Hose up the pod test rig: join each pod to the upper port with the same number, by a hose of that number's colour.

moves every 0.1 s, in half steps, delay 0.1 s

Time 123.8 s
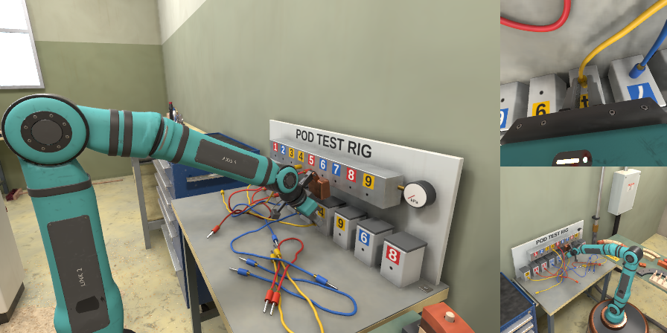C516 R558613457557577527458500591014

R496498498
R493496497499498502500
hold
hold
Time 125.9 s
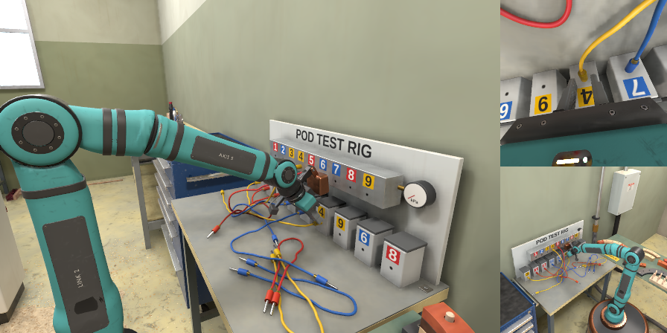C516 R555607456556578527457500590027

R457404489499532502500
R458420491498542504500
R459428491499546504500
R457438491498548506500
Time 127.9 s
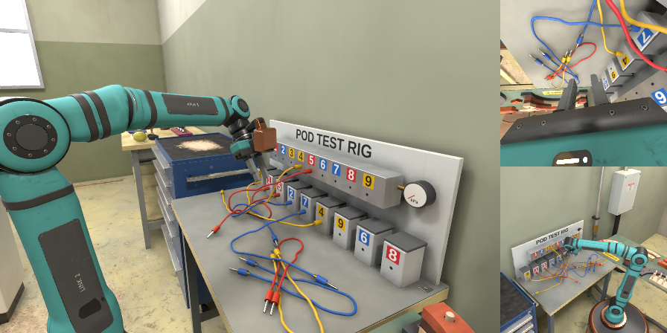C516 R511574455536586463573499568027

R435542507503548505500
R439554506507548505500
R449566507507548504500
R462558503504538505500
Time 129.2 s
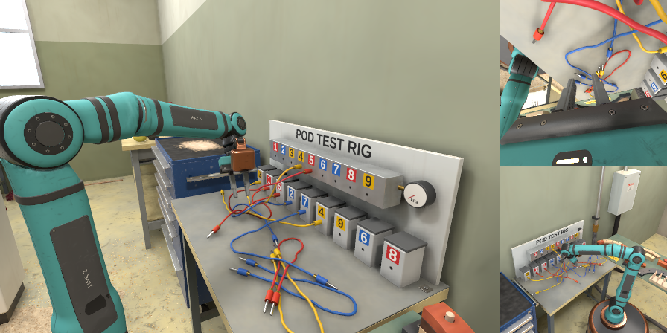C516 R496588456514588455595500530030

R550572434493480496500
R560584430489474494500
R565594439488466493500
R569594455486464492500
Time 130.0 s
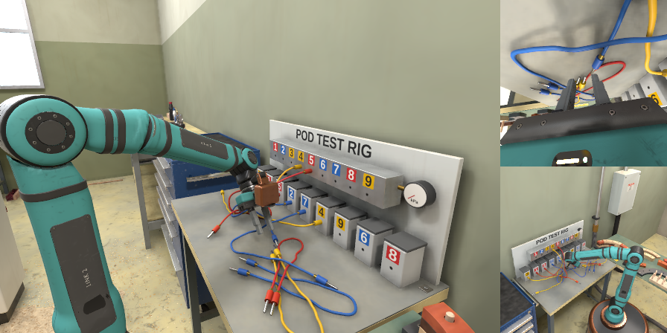C516 R515613443531581451584500554030

R534508517
R526506515497500498500
R516514508
R508524503
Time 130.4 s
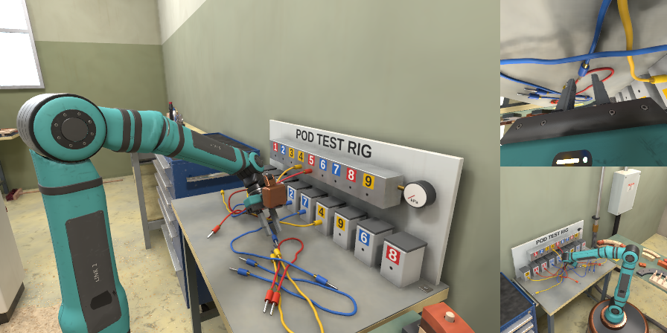C516 R521616446533579449584500554030

R500530500
R498526499
R498516499
hold
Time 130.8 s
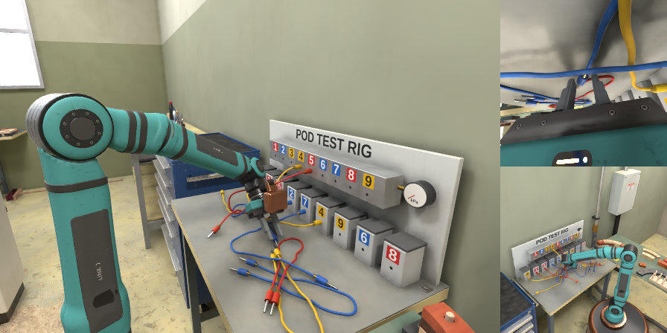C516 R522620446533579448584500554030

hold
R498498499500500500470
hold
hold
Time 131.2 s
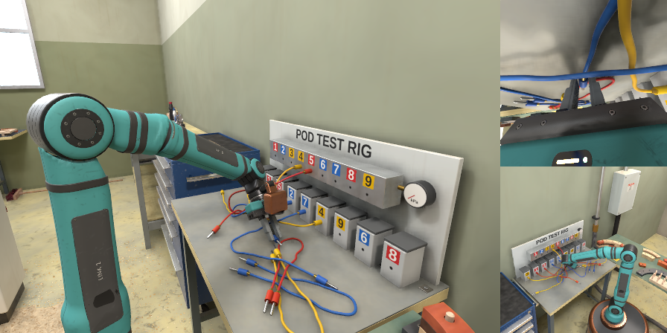C516 R522621446533579449584500554015

hold
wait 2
R491492511
R482486524
R471484541
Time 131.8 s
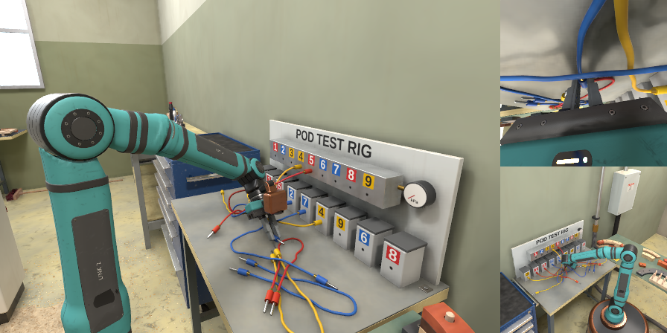C516 R521620447533579449584500554015

R468484546
R479472522
R497458482
R517460433
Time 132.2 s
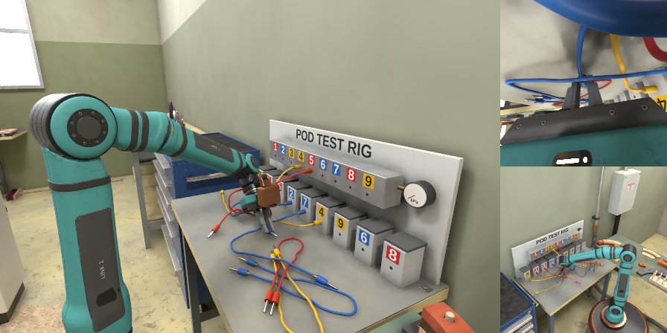C516 R517617453533579448584500554015

R531474396
R536490373501494498500
R534494365499488497500
R529486364499476497500
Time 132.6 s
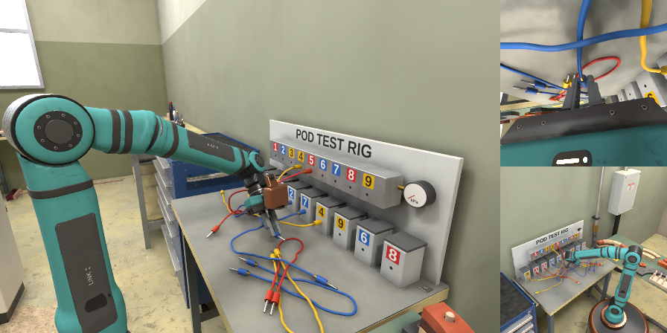C516 R522613437534579449583500555015

R521470369498466499500
R507436401500458500500
R492404440500454500500
R477382490500454500500
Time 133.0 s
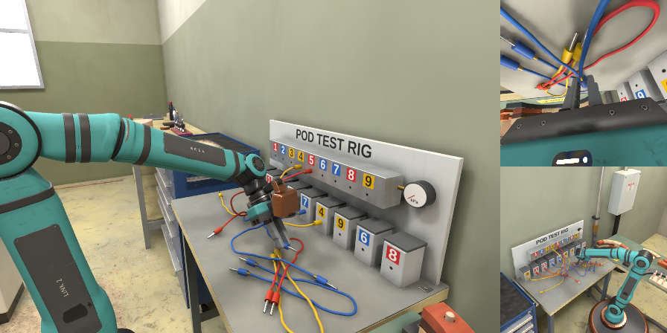C516 R525607417542580457572500570015

R470376529499452499500
R465380561500452500500
R464386579500452500500
R464396596501452502500
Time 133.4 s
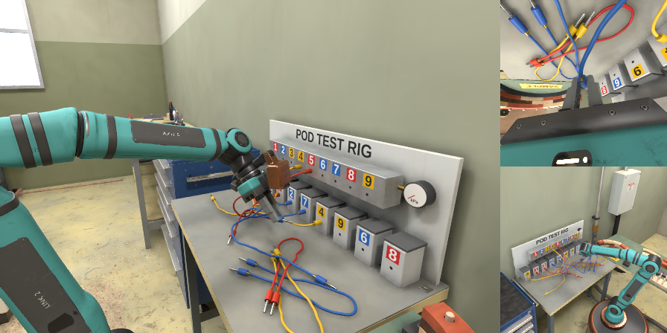C516 R521588422552579469550500586015

R465406608501452502500
R466418619501450502500
R465430629501450502500
R468442635502450501500
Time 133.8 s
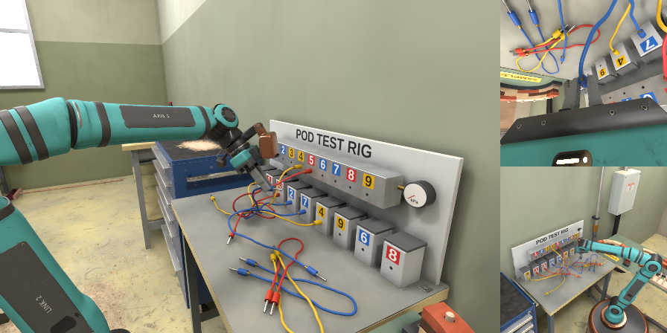C516 R515573440558580484525500597015

R468452642502450502500
R472464646502450502500
R472472647502450502500
R478484650502450502500
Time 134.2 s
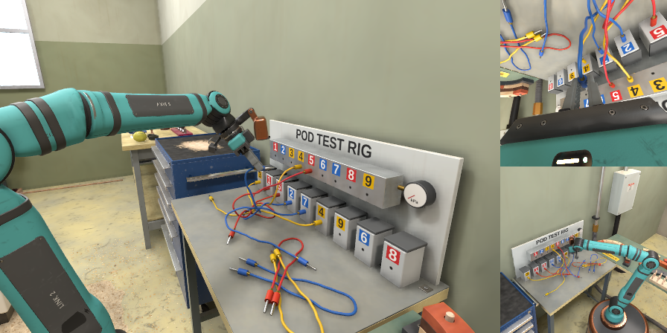C516 R511565463560580501498500600015

R483492651502450502500
R495504651502450502500
R507516648502454502500
R526528640501466502500
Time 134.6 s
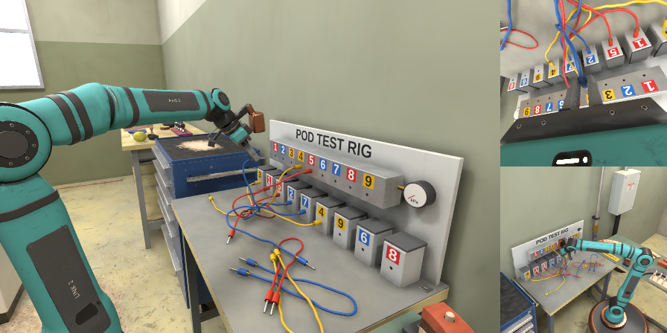C516 R509565487556581517470501595015

R539540630
R554544612
R558542593
R556532571501500498500
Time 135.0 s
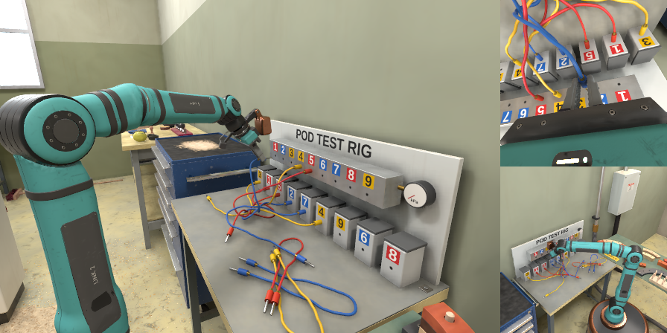C516 R516571508553581524459500591015

R546522553
R532510532
hold
hold
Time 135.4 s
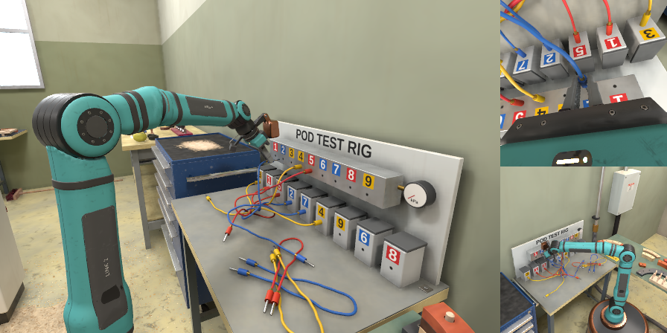C516 R523576517554581524459501591015

hold
R498498499
hold
hold
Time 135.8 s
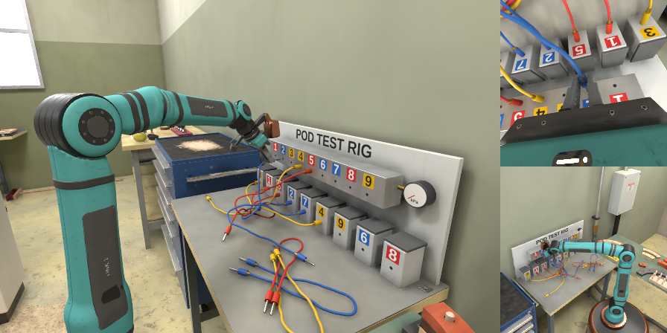C516 R523575517554581524459500591015

hold
R505496502501500503500
R513496506501498503500
R518496508
